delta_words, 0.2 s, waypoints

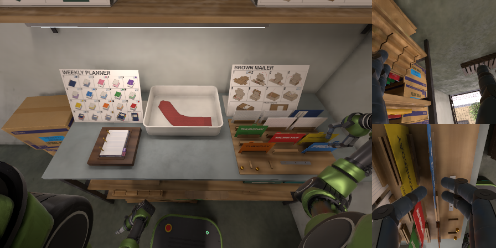R 653 583 351, -7 100 0, 2 1 -100, 20, tips 0 -19 145, 12 19 146, -12 18 147. L -352 1061 88, -48 87 14, -52 -16 -84, 126, tips 0 75 145, 12 -74 147, -12 -74 147. Base. Head 6 53. Camera 1522, 0 80 61, 100 0 0

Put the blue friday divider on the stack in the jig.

R right 1 down 1 tipnear 1 cw 1 close 1t500500500i500500500m500500500 L right 0 tipaway 0 B500500500 E500500
